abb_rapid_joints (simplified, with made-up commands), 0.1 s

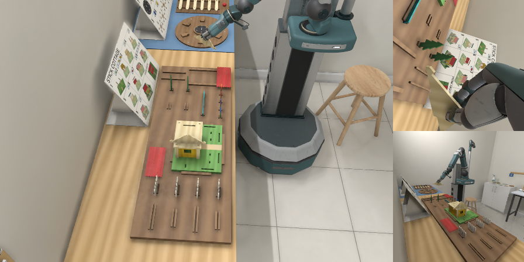R joints 77 15 130 -20 -57, 158 -520 216, -39 -56 -73, 82 -57 0, 0, tips 15 39 125, 21 54 125, 3 52 125. Torso joints 629. Base. Camera 1631 -483 1258, -65 -3 -76, -6 100 1
MoveAbsJ [77.2,15.3,130.2,-19.7,-57.1], v10, fine, tool0;
g_MoveTo 0.0;
Set_thumb [15.1,39.4,124.8];
Set_index [21.0,54.4,125.4];
Set_middle [3.5,52.4,125.2];
Set_torso [628.9];
Set_base [0.0,0.0,0.0];

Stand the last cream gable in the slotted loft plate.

MoveAbsJ [77.0,15.4,129.9,-19.6,-57.1], v20, fine, tool0;
Set_thumb [14.5,51.6,120.8];
Set_index [20.5,47.4,122.8];
Set_middle [4.4,46.4,122.4];
Set_base [-0.1,0.0,0.0];
